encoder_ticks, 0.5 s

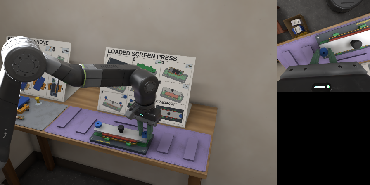R joints 26 41 64 0 75 152, 554 -311 55, 0 0 -100, -4 100 0, 28. Torso joints 287. Base. Camera -33 -709 677, 69 50 -52, 57 -82 -3
2341,2514,2778,2047,2900,3778,28,287,0,0,2048

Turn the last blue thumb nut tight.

2341,2513,2779,2049,2899,3590,43,287,0,0,2048
